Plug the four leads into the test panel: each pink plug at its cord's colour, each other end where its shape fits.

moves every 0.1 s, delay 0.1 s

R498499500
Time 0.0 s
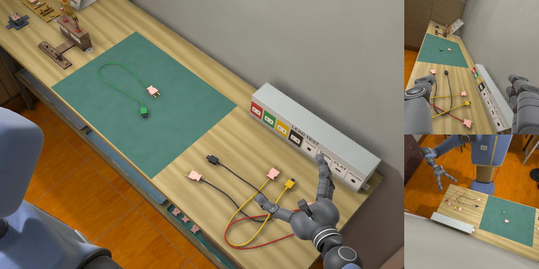C556 R553740375479536591585460535152t500408677i515590678m485590678e553775213

R498497500
R499493500e497498499
R499489500e497492499
R498484500e496487498
R498480500e497484498
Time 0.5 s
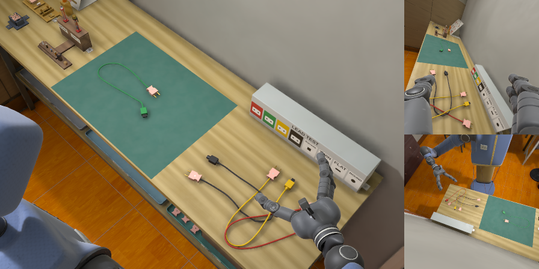C556 R553738375479536591585461535152t500408677i515590678m485590678e553773213

R499475500e499480499
R499472500e501478500
R498474500e499479499
R498476500e498480499
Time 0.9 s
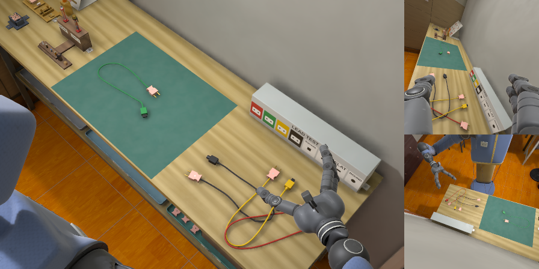C556 R553730375479536591585461535152t500408677i515590678m485590678e554764214

R498477500e497482499
R499478500e496483499
R498477500e497481499
R498477500e497481498
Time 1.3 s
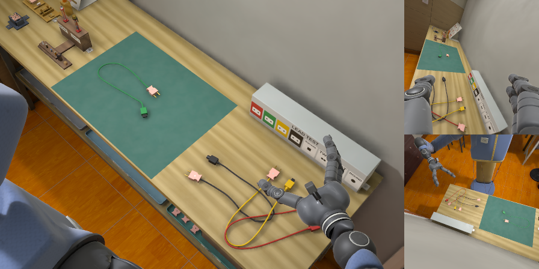C556 R553720375479536591585461535152t500408677i515590678m485590678e554755214

R498478500e496482498
R499478499e496482498
R499478499e496482499
R498477500e497481499
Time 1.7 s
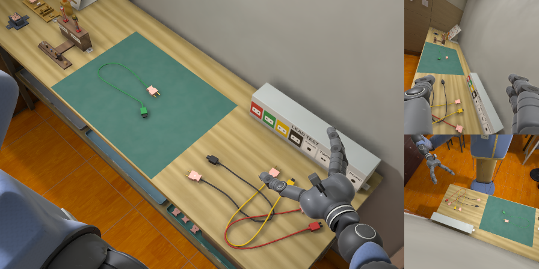C556 R553711375479536591585461535152t500408677i515590678m485590678e554746214

R498476500e497480499
R498476500e497480499
R498477500e497481499
R498477500e497481499
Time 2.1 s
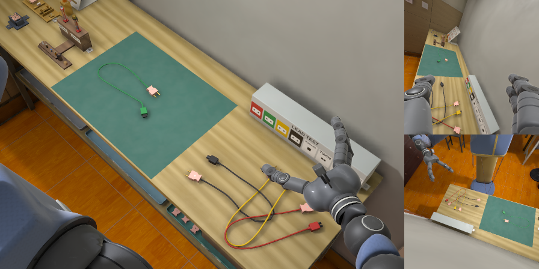C556 R553702375479536591585461535152t500408677i515590678m485590678e554737214

R498478500e497482498
R498478500e497482499
R498478500e497482499
R498477500e497482499
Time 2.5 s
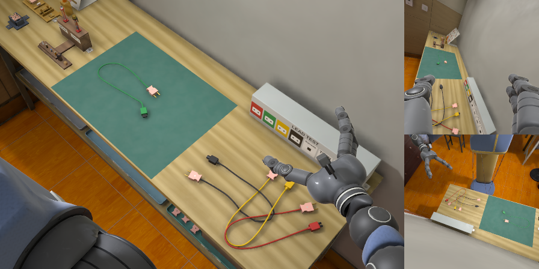C556 R553692375479536591585461535152t500408677i515590678m485590678e554728214

R498478500e497482498
R498479500e496483498
R498480500e495484498
R498483500e493486498
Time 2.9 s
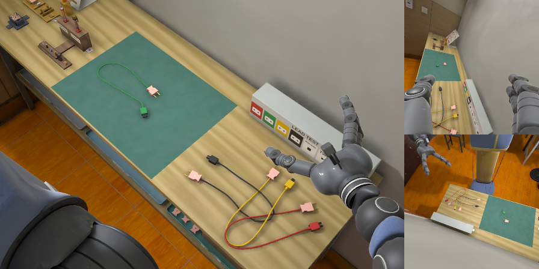C556 R553683375479536591585461535152t500408677i515590678m485590678e554719214

R498488500e493490498
R498493500
hold
hold
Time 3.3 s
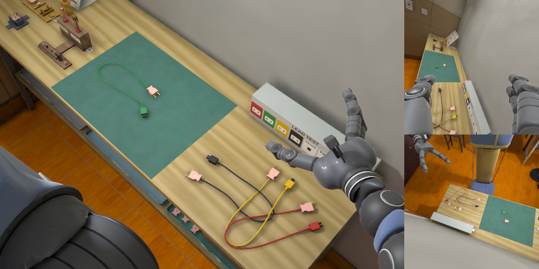C556 R553679375479536591585461535152t500408677i515590678m485590678e552714213

hold
hold
hold
B498501504
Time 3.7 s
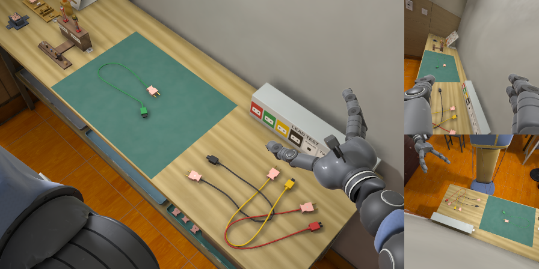C556 R553678375479536591585461535152t500408677i515590678m485590678e553714213

B493504514
B486507527
B478510541
R496497499 B472512553
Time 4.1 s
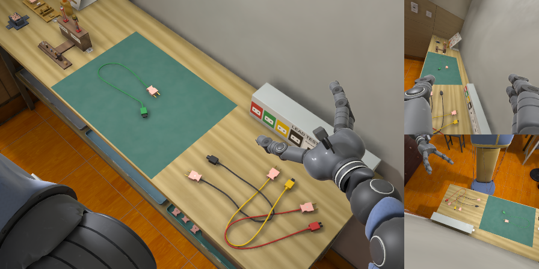C556 R548679380475536590584461539152t500408677i515590678m485590678e553714218

B467515562
B463517570
B460517575
B459517577
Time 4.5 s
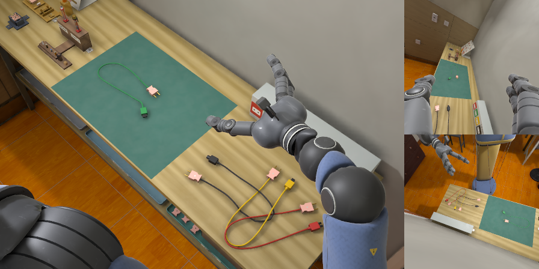C556 R515678398458536583574461555152t500408677i515590678m485590678e555714238

B460518576
B461517573
B464516567
B469514559
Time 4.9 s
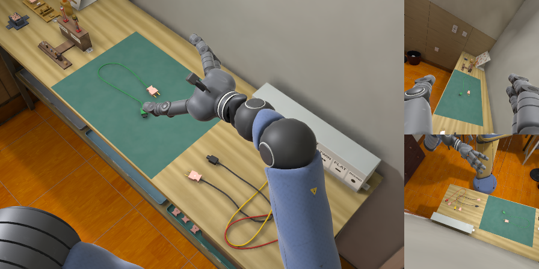C556 R478678411441536572560461569152t500408677i515590678m485590678e551714263

B475512548
B482508535
B489505522
hold
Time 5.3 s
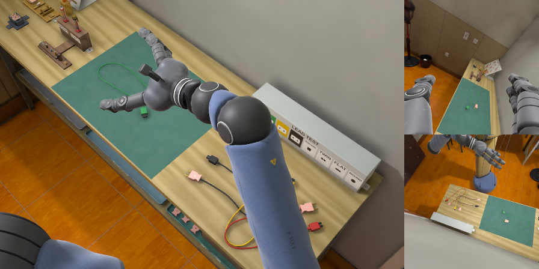C556 R455678414432536564551460576152t500408677i515590678m485590678e546714279

hold
hold
hold
hold
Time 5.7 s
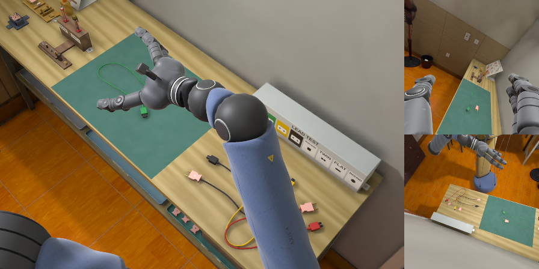C556 R455679415431536563550461577152t500408677i515590678m485590678e545714281

hold
hold
hold
R504504498500502500500t500501500i500499500m500499500
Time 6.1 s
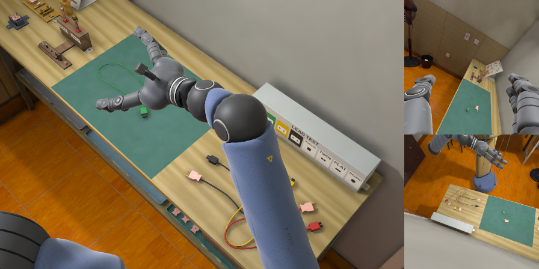C556 R454678414431536563550460577152t500408677i515590678m485590678e545714281

R509510497500505500500t500510500i500490500m500490500
R517519495499509501500t500512500i500488500m500488500
R525527494499512501500t500511499i500489499m500489499
R532535493498515501500t500508499i500490499m500490499
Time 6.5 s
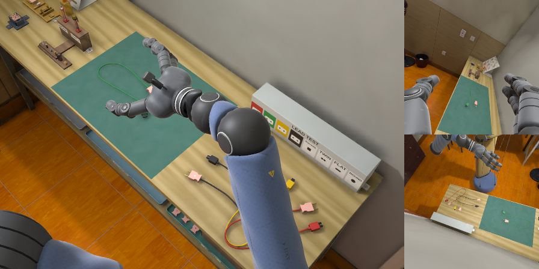C556 R460685414437536569558462572138t500419677i515579679m485579679e541719275

R535538493498517500500t500506500i500489500m500489500
R536539493498518500500t500506500i500488500m500488500
R537540494498518500500t500506500i500488500m500488500
R537540494498518501500t500507500i500488500m500488500
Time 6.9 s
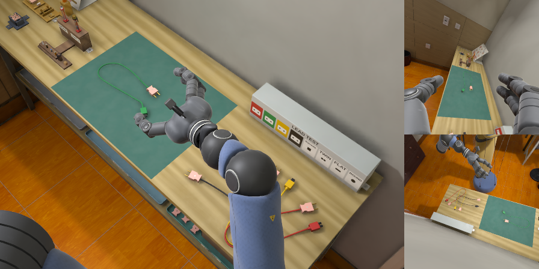C556 R476701411454536581574464557115t500428677i515565678m485565678e526733258

R537540494498518501500t500508500i500488500m500488500
R536540494498518500500t500509500i500488500m500488500
R536540494498519500500t500509500i500488500m500488500
R536540494497519501500t500509500i500488500m500488500
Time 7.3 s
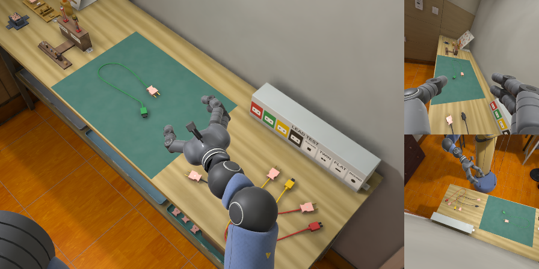C556 R492718409475538589586467538091t500437677i515551678m485551678e508745244

R536540495497518501500t500509500i500488500m500488500
R536540495498518500500t500509500i500488500m500488500
R536540495498518500500t500511500i500488500m500488500
R536540495498519501500t500512500i500488500m500488500
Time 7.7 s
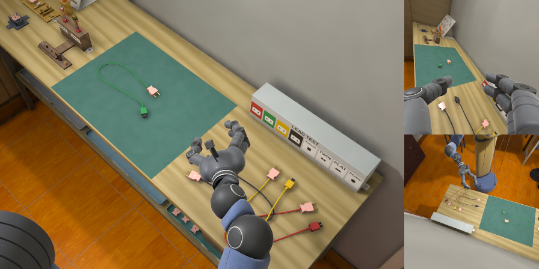C556 R507733407495540592593469519069t500447677i515538678m485538678e488754237

R536540496498519501500t500512500i500495500m500495500
R536540496498518501500t500512500i500495500m500495500
R536539497498518500500t500512500i500496500m500496500
R536539497498519500500i500499500m500499500
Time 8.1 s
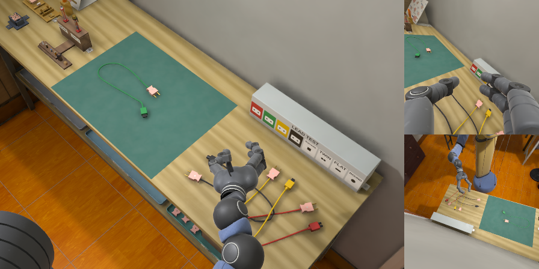C556 R525752405519543588596472493042t500464677i515528678m485528678e468763238

R536540497498519500500t500506498i500493498m500493498
R536539497498519501500t500503500i500499500m500499500
R535539497498518501500t500506499i500496499m500496499
R533537497498517500500t500512497i500492498m500492498
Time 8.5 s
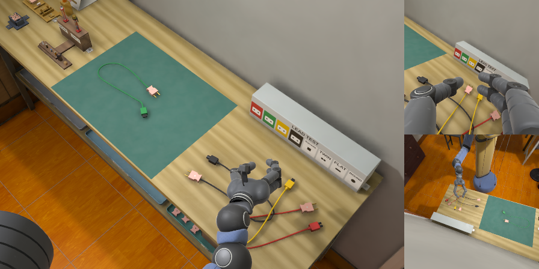C556 R540767403538545581592473472030t500471676i515523677m485523677e449771246

R530532498498516500500t500501500i500500501m500500501
R521522499499512500500i500504501m500504501
R513513500500508500500t500495502
R506505500
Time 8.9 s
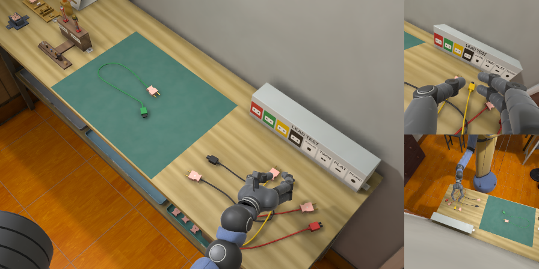C556 R553781402552548571585473455024t500476676i515522678m485522678e437776256

hold
R500498499
hold
hold
hold
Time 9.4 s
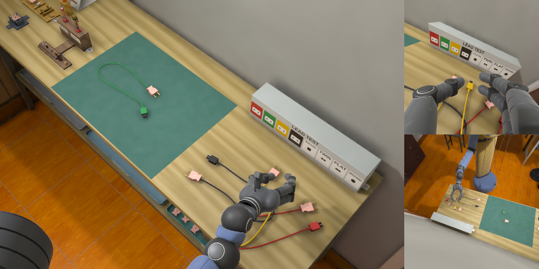C556 R555783402555547569583473452029t500474676i515525678m485525678e436777258

hold
hold
R498497499
hold
hold
R499498499
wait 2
R500501500
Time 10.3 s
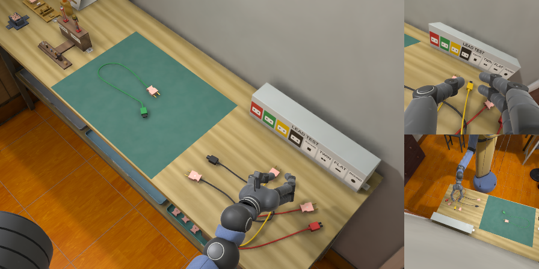C556 R554782402555547569583473452029t500474676i515525678m485525678e435777258

R502506501
R505513504
R508518506
R510521507
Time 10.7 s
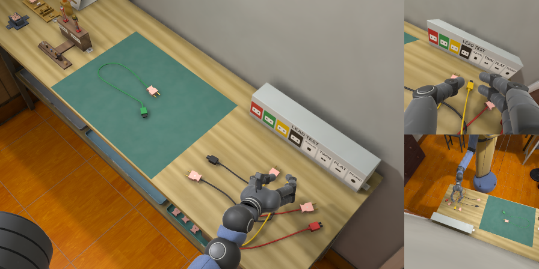C556 R556786403555547569583473452029t500474676i515525678m485525678e436777259

R509521506
R507516505
R504510502
R501504501
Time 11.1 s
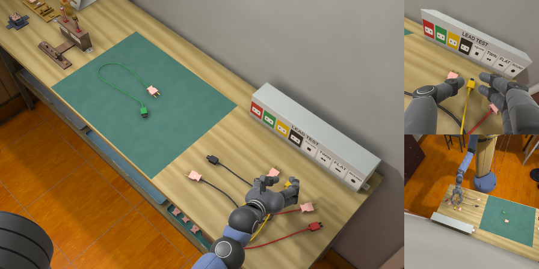C556 R560795406555547569583473452029t500474676i515525678m485525678e437777263

hold
R499498499
hold
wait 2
R501502501
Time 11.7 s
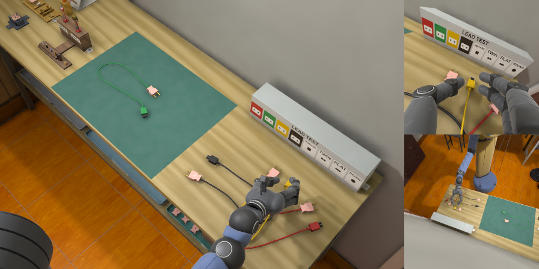C556 R560796406555547569583473452029t500474676i515525678m485525678e438778263

R503506502
R506511504500501500500
R509514505
R509515506
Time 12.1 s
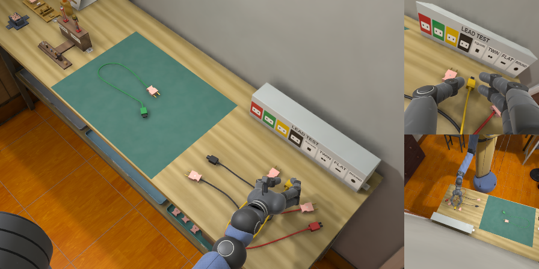C556 R563800407555547568583473451029t500474676i515525678m485525678e438778265

R507513505
R505510503
R504507502
R502504501
